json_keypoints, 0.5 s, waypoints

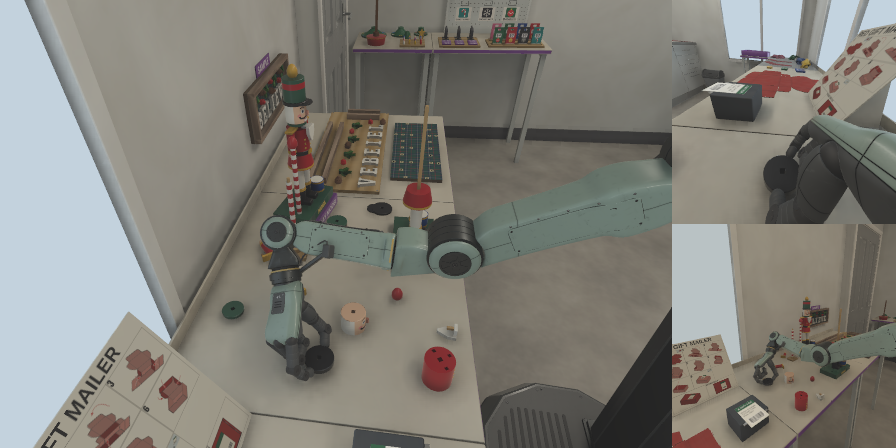R 673 174 22, -49 10 -87, 20 98 0, 34, tips 20 20 134, 21 93 136, 8 53 76, -14 51 69. Base. Camera 515 651 739, 18 -77 -61, -98 -20 -3
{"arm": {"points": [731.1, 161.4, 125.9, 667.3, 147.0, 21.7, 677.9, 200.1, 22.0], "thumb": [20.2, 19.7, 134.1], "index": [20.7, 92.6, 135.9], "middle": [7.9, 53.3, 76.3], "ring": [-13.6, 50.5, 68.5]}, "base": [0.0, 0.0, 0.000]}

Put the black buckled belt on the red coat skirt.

{"arm": {"points": [731.1, 161.3, 136.6, 669.1, 154.5, 32.3, 676.8, 192.7, 32.4], "thumb": [21.2, 24.6, 134.0], "index": [21.5, 88.5, 135.9], "middle": [7.9, 53.1, 76.4], "ring": [-13.6, 51.4, 67.7]}, "base": [-0.2, 0.0, 0.000]}
